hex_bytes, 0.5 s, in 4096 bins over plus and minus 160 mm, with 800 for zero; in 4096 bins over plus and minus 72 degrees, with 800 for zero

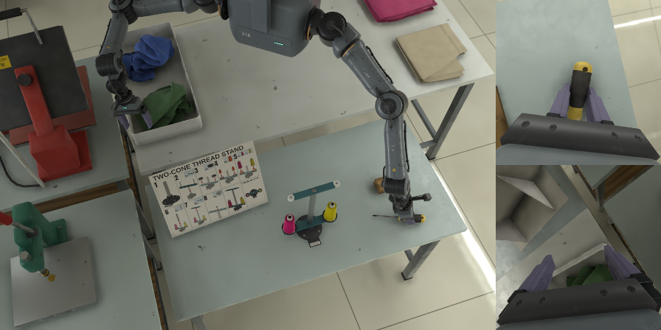R -514 1644 1158, 19 94 -27, -97 23 12, 94. L 568 1875 834, 39 92 -5, -12 0 -99, 32. Base. Camera 1899, -4 86 50, 100 4 0

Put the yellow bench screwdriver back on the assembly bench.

8008008008008008000007E780282E8008008007BF800800800
